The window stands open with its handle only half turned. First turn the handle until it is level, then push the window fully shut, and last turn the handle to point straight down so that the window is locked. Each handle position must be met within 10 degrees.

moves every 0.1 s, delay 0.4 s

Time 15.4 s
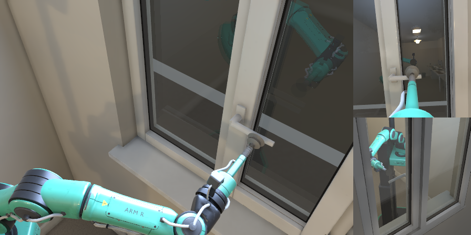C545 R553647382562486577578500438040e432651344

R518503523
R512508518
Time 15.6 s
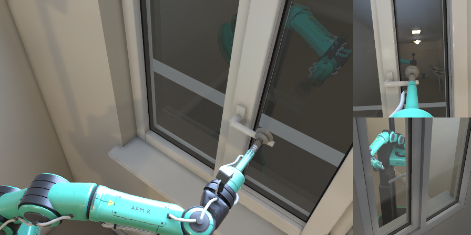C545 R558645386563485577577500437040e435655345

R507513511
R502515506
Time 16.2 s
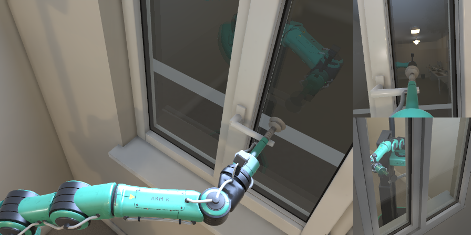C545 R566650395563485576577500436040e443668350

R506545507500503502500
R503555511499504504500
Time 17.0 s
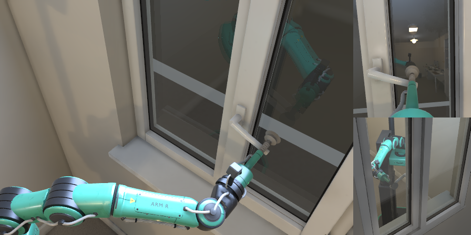C545 R565665396567487573574498432040e441662352

R473531526496492505500
R470525528498492503500
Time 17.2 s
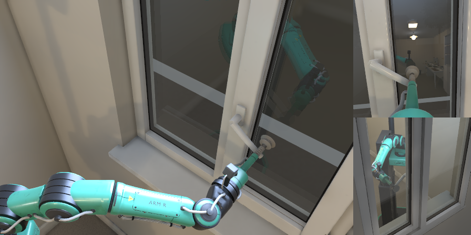C545 R562671399566495575575499434040e439660352

R468520529499493502500
R468514528500496500500
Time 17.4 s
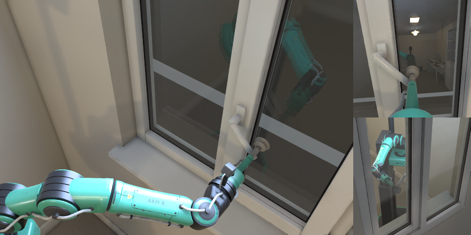C545 R560675401563499577577499437040e438658353

R471509525501498499500
R475505522502500499500
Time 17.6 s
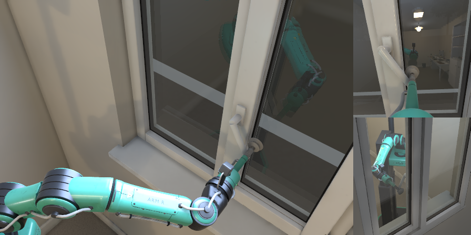C545 R556678404559502581581500441040e437657353

R478503520
hold
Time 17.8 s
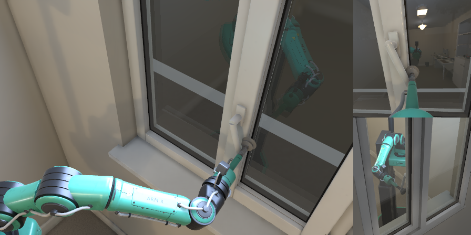C545 R552680407556503583583500444040e435655354

R485501514
hold
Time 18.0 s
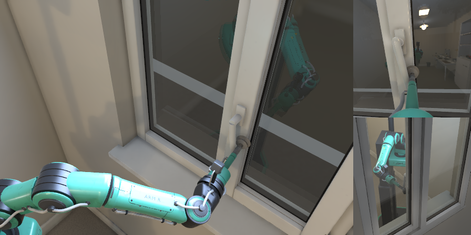C545 R549681409555501583583500445040e434653355

hold
R492502508
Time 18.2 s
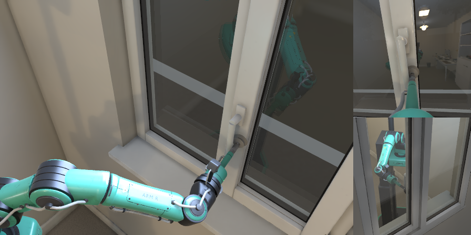C545 R548681410555501583583500445040e433652355

R498502504
R506502495
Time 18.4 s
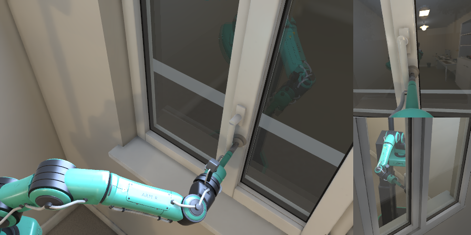C545 R548681410555501583583500445040e433652355

R513503486
R514502477501503500500
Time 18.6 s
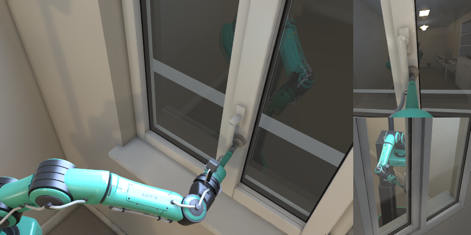C545 R548681410555501584584500445040e433653355

R508501472501504500500
R495500469500505500500
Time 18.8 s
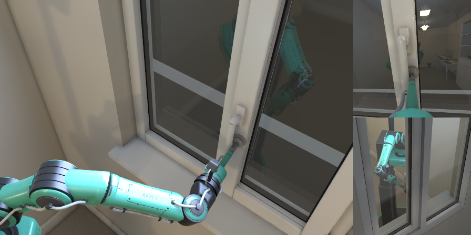C545 R549682410554501584584500446040e435655355

R482498467500506499500
R474498464500508499500
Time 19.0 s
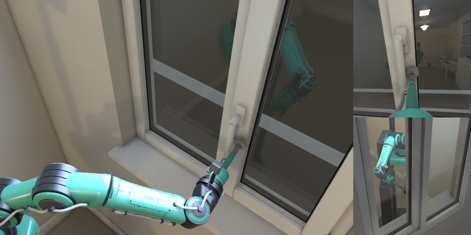C545 R552682405556501583583500444040e437658353

R471499462500508500500
R471499463499508500500
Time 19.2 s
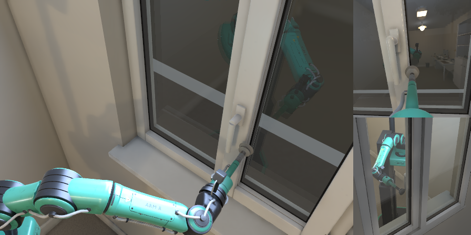C545 R552682399558501581581501442040e436656350

R475500464499507500500
R481500473500505500500
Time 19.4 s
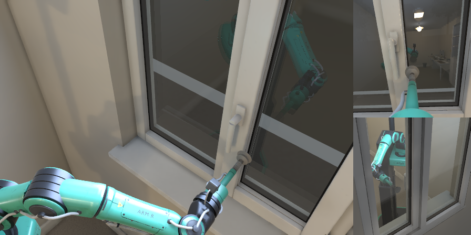C545 R545682389564500577577500436040e431650348

R488500483500503500500
R494500494
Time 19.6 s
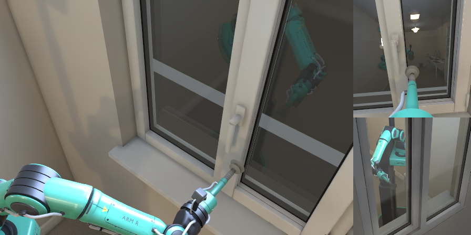C545 R541682383567500574574500433040e425645346

R498500499
Re501495499
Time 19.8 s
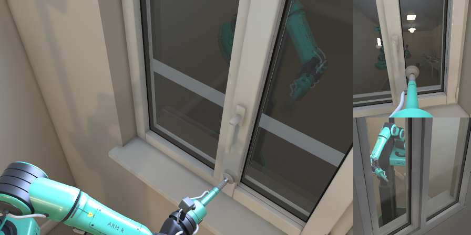C545 R536682376571500571571500429040e421642344

hold
hold
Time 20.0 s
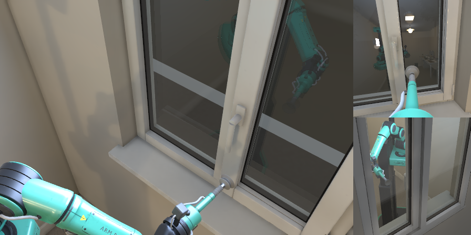C545 R535682374571500570570500429040e420641343

hold
hold
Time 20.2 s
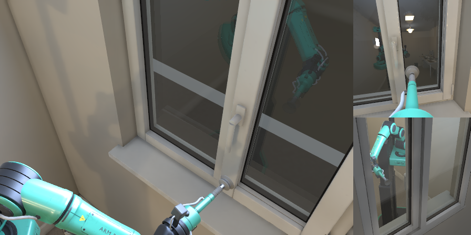C545 R536682374571500570570500429040e420641343

hold
hold
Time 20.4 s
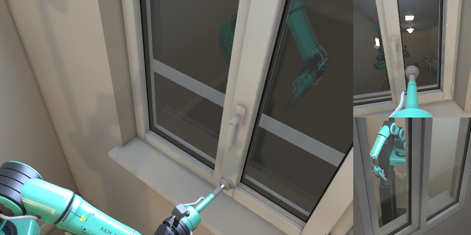C545 R536682374571500570570500429040e420641343

hold
hold
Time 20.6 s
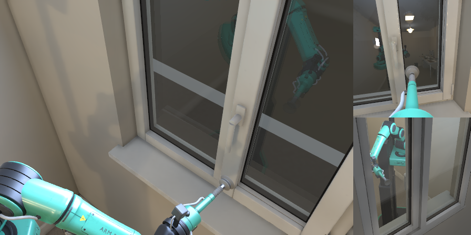C545 R536682374571500570570500429040e420641343

hold
hold
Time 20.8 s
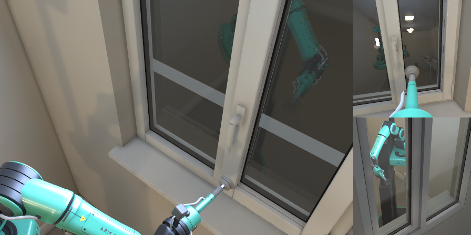C545 R536682374571500570570500429040e420641343

hold
hold
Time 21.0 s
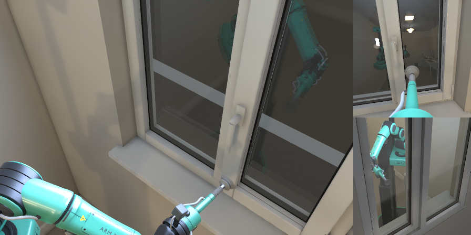C545 R536682374571500570570500429040e420641343

done
